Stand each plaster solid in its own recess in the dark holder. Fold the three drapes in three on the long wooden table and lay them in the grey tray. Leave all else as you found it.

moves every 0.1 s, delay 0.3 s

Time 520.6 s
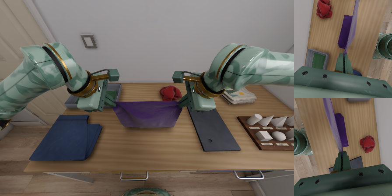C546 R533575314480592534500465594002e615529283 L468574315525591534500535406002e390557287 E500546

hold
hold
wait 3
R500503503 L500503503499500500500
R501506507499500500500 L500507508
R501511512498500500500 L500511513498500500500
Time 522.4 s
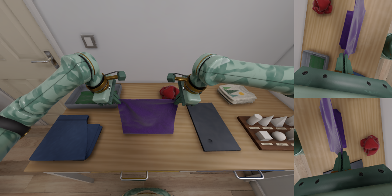C546 R534589331480594527500473596002e611539288 L468588331525593526500527404002e397570287 E500546

R500516516 L500516516
R500516516499500500500 L500516516499499500500
R500517515 L500517515
R500517515499500500500 L500517515499500500500e512512500
R500517515 L500517515e513511500
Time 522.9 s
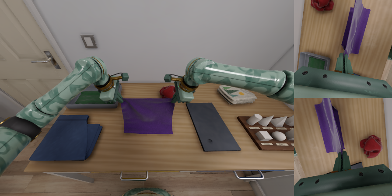C546 R534598340480595523500476597002e607544291 L468596340525594523500524403002e402575287 E500546

R500517515499500500500 L500517515499500500500e512509500
R500517515 L499516515
R500517515 L500517515499500500500
R500517515499500500500 L500517515
R500517515 L500517515
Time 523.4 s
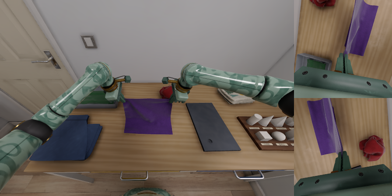C546 R534608348480596521500478598002e602549293 L468606348525595521500522402002e408580287 E500546

R500516515 L499516515500499500500
R500513512500501500500 L500513512499500500500
R500509508 L500509508
R500504504500500500500 L500504504
hold
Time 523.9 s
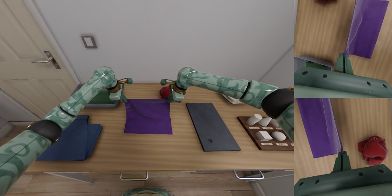C546 R534616356480596520500480598002e597554296 L468615356525595519500520402002e413582288 E500546

hold
R500500499
hold
hold
hold
R500501497500500499500 L500502497500499501500
